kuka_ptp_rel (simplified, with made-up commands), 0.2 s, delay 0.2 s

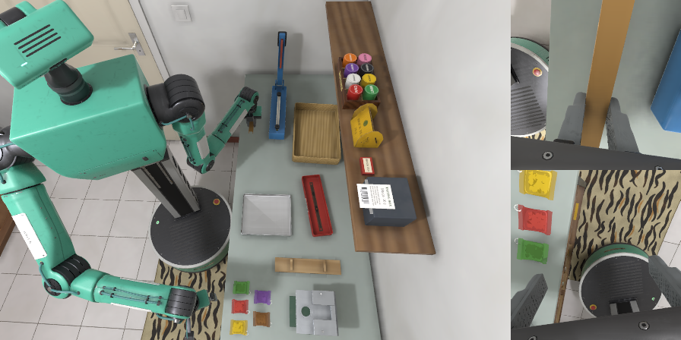R joints 50 3 -66 74 46 -96 61, 570 74 196, 0 0 -100, 0 -100 0, 110. L joints -3 -6 126 106 7 -103 31, -176 536 87, 1 0 -100, 41 91 1, 22. Torso joints 867. Base. Camera 678 285 1229, -45 13 -88, 35 94 -4

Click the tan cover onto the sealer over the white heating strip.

R: PTP_REL {A1 -0.01, A2 0.06, A3 0.02, A4 0.04, A5 0.02, A6 0.02, A7 -0.03}
L: PTP_REL {A1 -1.47, A2 5.43, A3 -2.38, A4 -5.37, A5 -1.55, A6 0.12, A7 1.66}
L: GRIP(0.9)
